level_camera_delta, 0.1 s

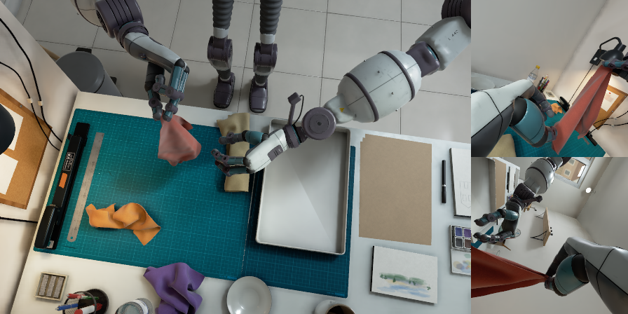R -146 668 300, -5 16 -99, 94 -34 -10, 0, tips 19 50 153, 25 68 155, 9 56 78. L -28 868 288, -86 43 27, 35 13 93, 22, tips 21 -37 153, 30 -79 155, 6 -80 154. Base. Camera 1038, 1 96 29, 100 -1 0

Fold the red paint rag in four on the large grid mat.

R500500500500501500500t503513496i502487495m500500500 L500495520500486503499t500500501i500501500m500501500 B500500500
